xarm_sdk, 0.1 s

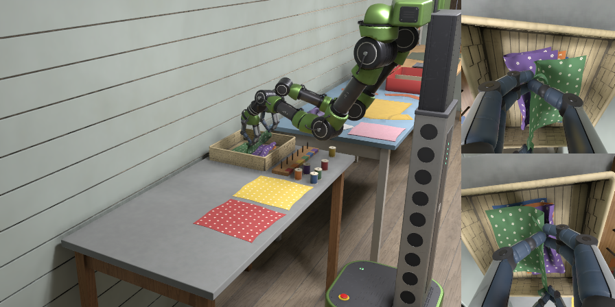R 671 -110 114, 5 0 -100, -100 1 -5, 0, tips 0 3 142, 12 15 145, -12 15 145. L 676 76 102, 5 0 -100, 100 -2 5, 0, tips 0 -7 139, 12 -15 145, -12 -17 148. Base. Camera -417 2120 897, 47 -81 -35, -86 -50 -1
right.set_servo_cartesian([671.2, -109.9, 114.1, -177.0, 0.1, -90.8])
right.set_gripper_position(0)
right.move_thumb(0.0, 2.8, 141.7)
right.move_index(11.5, 15.1, 145.1)
right.move_middle(-11.5, 15.4, 145.2)
left.set_servo_cartesian([675.6, 76.5, 101.7, 176.9, 0.1, 89.1])
left.set_gripper_position(0)
left.move_thumb(0.0, -6.6, 138.8)
left.move_index(11.5, -14.9, 144.6)
left.move_middle(-11.5, -16.8, 148.4)
base.move(0.0, 0.0, 0.0)

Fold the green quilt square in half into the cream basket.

right.set_servo_cartesian([676.3, -110.9, 113.2, -177.0, 0.0, -90.7])
right.move_thumb(0.0, 11.4, 136.6)
right.move_index(11.5, 6.0, 141.7)
right.move_middle(-11.5, 7.3, 142.3)
left.set_servo_cartesian([679.3, 77.3, 100.9, 176.9, 0.0, 89.0])
left.move_thumb(0.0, -22.4, 127.1)
left.move_index(11.5, 6.6, 134.8)
left.move_middle(-11.5, -6.4, 145.3)
